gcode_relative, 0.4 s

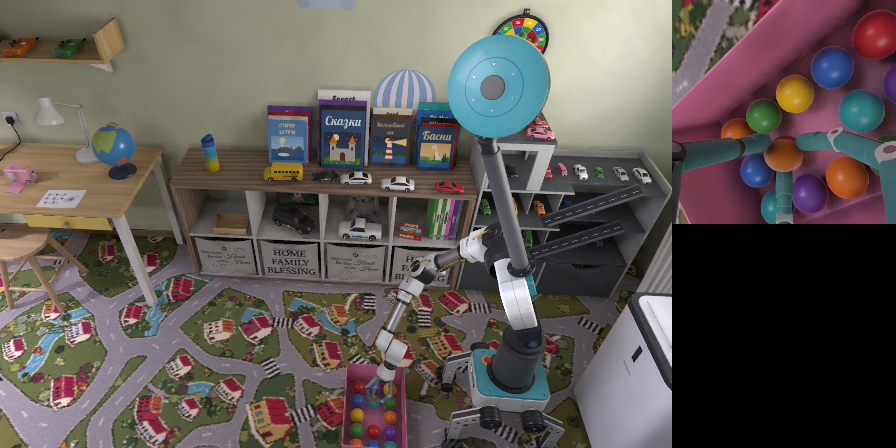R 571 54 190, 30 28 -91, -84 -38 -39, 26, tips 0 -20 198, 17 9 198, -17 10 198. Base. Camera 623 1155 2213, 7 -74 -66, -100 -10 0

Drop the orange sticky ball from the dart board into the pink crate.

G91 G1 X7.6 Y5.6 Z-46.8 A0.0 B0.2 C-0.4 S10.5
